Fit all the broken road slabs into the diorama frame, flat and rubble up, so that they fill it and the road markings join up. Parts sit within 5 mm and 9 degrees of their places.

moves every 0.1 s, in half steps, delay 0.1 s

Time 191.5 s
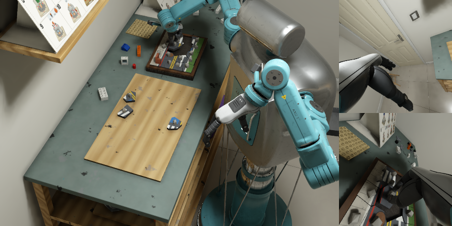C546 R512866715500600498552502585004t516532624i516559625m507544572e562782698 L542749464500600500593500537096t515512623i521394624m504394625e602753441

R500514500
R497510499
R496508502
R498506501
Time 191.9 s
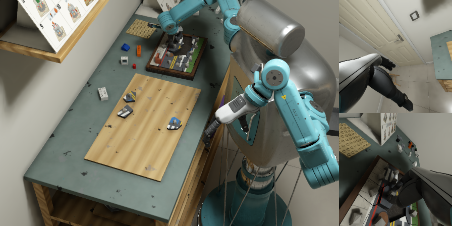C546 R512868715500600498552502585004t516532624i516559625m507544572e560782698 L542749464500600500593500537096t515512623i521394624m504394625e602753441

R500506500
hold
hold
hold
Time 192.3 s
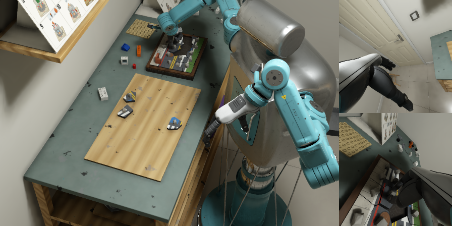C546 R512869715500600498552502585006t516531624i516559625m507544572e560782698 L542749464500600500593500537096t515512623i521394624m504394625e602753441

hold
Rt501500500i500499500
Rt500499500i500501500
Rt500498500i500502500
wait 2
R500488500t500497500i500506500m500500501
R500468500i499506500
R491448487500490500500m500500502e522496502
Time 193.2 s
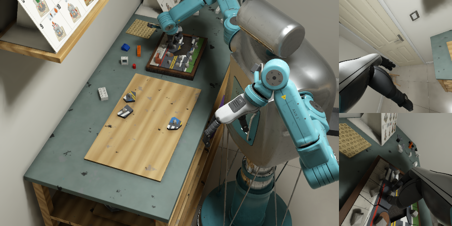C546 R512866715500600498552502586011t516528624i516564625m507544573e561781698 L542749464500600500593500537096t515512623i521394624m504394625e602753441

R472438465500472500500e519498501
R455446445500456500500
R446470429502446499500t500499501
R441488418500442500500
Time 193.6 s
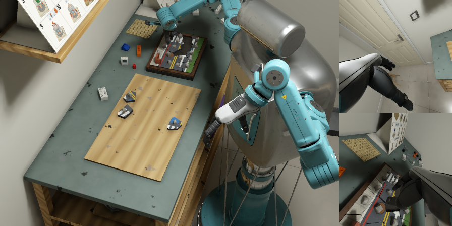C546 R502855702500600498520502598013t515527624i515566625m507544574e562780698 L542749464500600500593500537096t515512623i521394624m504394625e602753441

R442498416500440500500
R442500413500440500500e461504496
R442500413500440500500e460508494
R443500410498440501500e460506492
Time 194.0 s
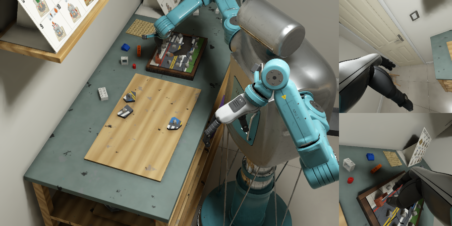C546 R491855686501600499480501598013t515527625i515566625m507544574e553781697 L542749464500600500593500537096t515512623i521394624m504394625e602753441

R447502408498440501500
R448500407501440502500
R450500406501440502500
R452500405498442501500
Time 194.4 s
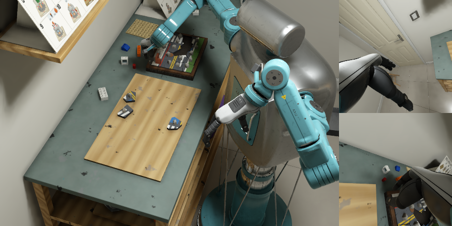C546 R479855666501600500440501580013t515527625i515566625m507544574e543782694 L542749464500600500593500537096t515512623i521394624m504394625e602753441

R454500405498442501500
R456500404498440501500
R459500402498440501500
R461498401499440503500
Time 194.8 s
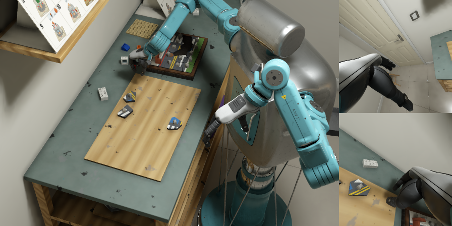C546 R470855645501600500411501546013t515527625i515566625m507544574e532783690 L542749464500600500593500537096t515512623i521394624m504394625e602753441

R463500400499442503500
R465502401500442500500
R468504401500440500500e453502466
R473512406498444501500e453500464
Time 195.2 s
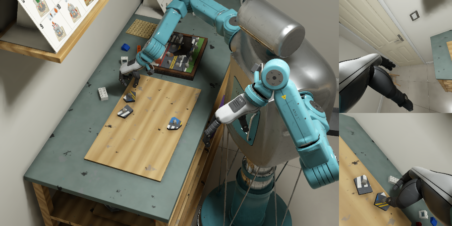C546 R462856623501600501400501503013t515527625i515566625m507544574e522785683 L542749464500600500593500537096t515512623i521394624m504394625e602753441

R478528416498450501500
R485540438498462501500
R491542466498478501500
R497532486
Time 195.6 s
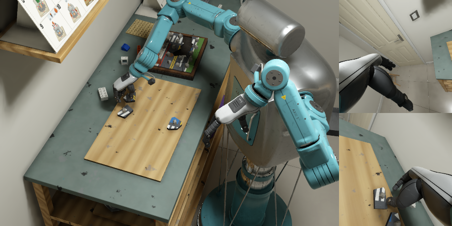C546 R458863609500600500403500475013t515527625i515566625m507544574e514787675 L542749464500600500593500537096t515512623i521394624m504394625e602753441

R500516496
R500504500
R500500500500500500500
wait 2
R498514501
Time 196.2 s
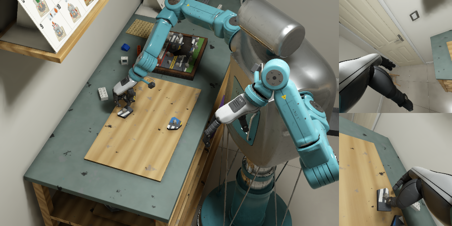C546 R458865609500600500403500474013t515527625i515566625m507544574e513788675 L542749464500600500593500537096t515512623i521394624m504394625e602753441

R498528501t500502499i500501500
R500532500499498498500t500501500i500500501
R500526500t500503500i500498500
R500518500500500500500t500502500i500499500
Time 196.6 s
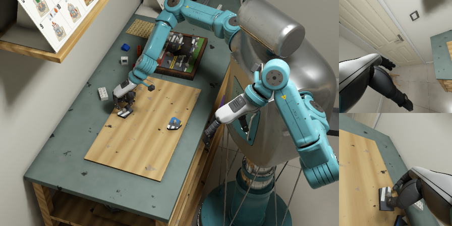C546 R458870609501600500404501473012t516528624i515567626m507544574e512790673 L542749464500600500593500537096t515512623i521394624m504394625e602753441

R500512500t499503499i500498499m500500499
Rt499504500i500495500m499500500
Ri500496500
Rt500503500i500496500m500500501
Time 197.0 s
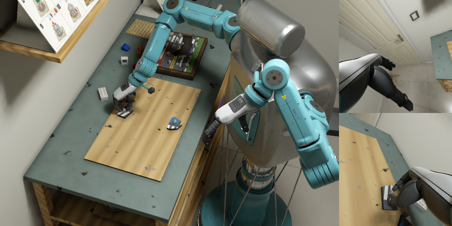C546 R458872609500600500404500474007t515532624i515563625m506544574e512790673 L542749464500600500593500537096t515512623i521394624m504394625e602753441

Rt500504500i500495500
Rt500504500
Rt500501500i500499500
Rm500500499
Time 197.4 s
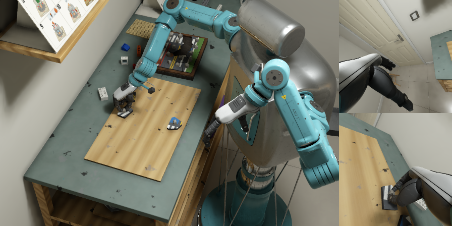C546 R458872609500600500404500474003t515534625i515560626m506544575e512790673 L542749464500600500593500537096t515512623i521394624m504394625e602753441

R500498500m500500498
R500478500t501503499i501497499
R497454504500502500500m500500498
R492432523500514500500
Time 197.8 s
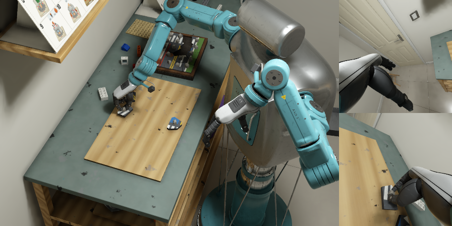C546 R458867609500600500403500474003t515534624i516560625m506544573e513789674 L542749464500600500593500537096t515512623i521394624m504394625e602753441

R488420545500528500500
R484432572500542500500
R483452591500554500500
R487474600500560500500
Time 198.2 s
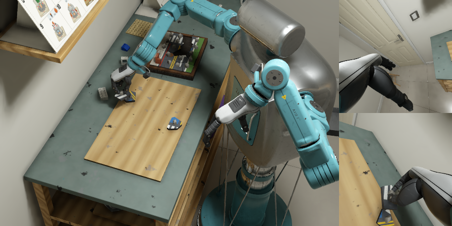C546 R455853623500600500400500503003t515534624i516560625m506544572e519784681 L542749464500600500593500537096t515512623i521394624m504394625e602753441

R494488603502560499500
R503496603502560499500
R508500600500560500500
R516500598500562500500
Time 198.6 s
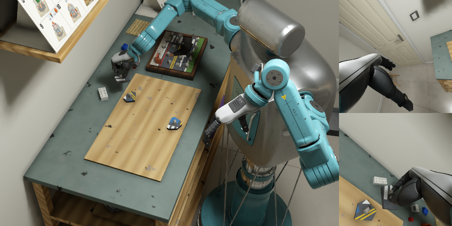C546 R455852648500600499414500552003t515534624i516560625m506544572e526783686 L542749464500600500593500537096t515512623i521394624m504394625e602753441

R522500597502562499500
R529500593502560499500
R536502589502560499500
R541500585502562499500
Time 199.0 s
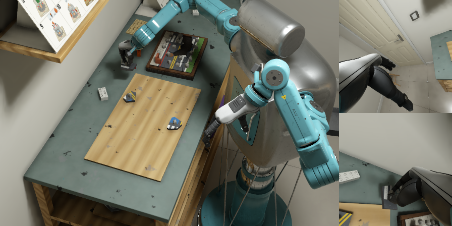C546 R461852666500600499442501581003t515534624i516560625m506544572e531783689 L542749464500600500593500537096t515512623i521394624m504394625e602753441

R545500580500562500500
R551500575500560500500
R555500570502560499500
R557500565502562499500
